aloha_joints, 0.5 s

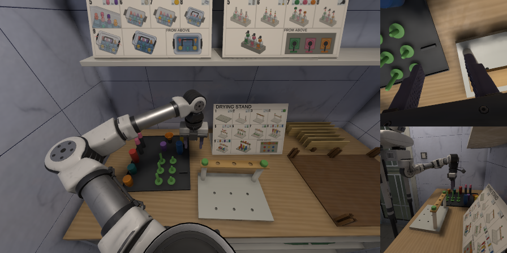R joints -58 96 78 120 78 98 120, 648 -19 194, 0 0 -100, -5 -100 0, 55. Torso joints 637. Base. Camera 255 -1 638, 76 -1 -65, -1 -100 0
[-1.012, 1.673, 1.354, 2.095, 1.366, 1.705, 2.086, 0.50, 0.637, 0.000, 0.000, 0.000]

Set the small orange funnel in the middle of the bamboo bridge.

[-0.989, 1.660, 1.427, 1.757, 1.454, 1.692, 2.208, 0.56, 0.637, 0.000, 0.000, 0.000]
